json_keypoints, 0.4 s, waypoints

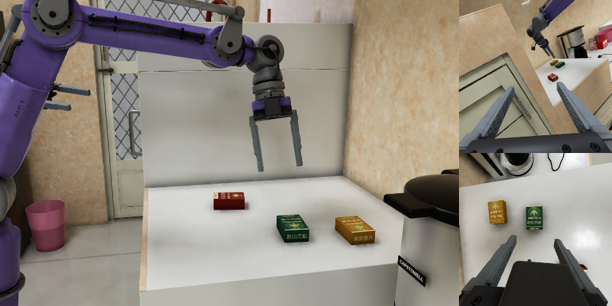R 371 -549 137, -16 -28 -95, -56 81 -14, 71. L 307 51 243, 30 -95 -11, -91 -25 -34, 80. Camera -371 -925 370, 80 55 -25, 56 -83 0
{"right": {"points": [390.2, -515.4, 251.0, 396.3, -585.6, 143.7, 345.1, -511.5, 130.9]}, "left": {"points": [270.7, 164.5, 255.7, 261.9, 38.3, 225.9, 352.5, 63.5, 260.1]}}

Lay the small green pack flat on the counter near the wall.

{"right": {"points": [406.9, -528.3, 182.9, 384.5, -607.6, 84.5, 325.3, -538.4, 84.4]}, "left": {"points": [270.9, 164.3, 255.7, 262.0, 38.1, 225.8, 352.5, 63.3, 260.0]}}
